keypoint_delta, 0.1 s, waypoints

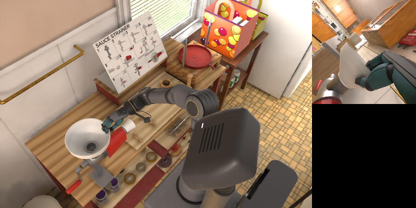R -194 920 598, -54 77 -34, -64 -64 -43, 0, tips 14 32 104, 18 43 104, 5 44 104. Base. Camera 1220, 0 78 63, 100 -1 0

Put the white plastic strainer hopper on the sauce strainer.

R499499500514514509489489492t500488500i501514500m500514500 B500501500
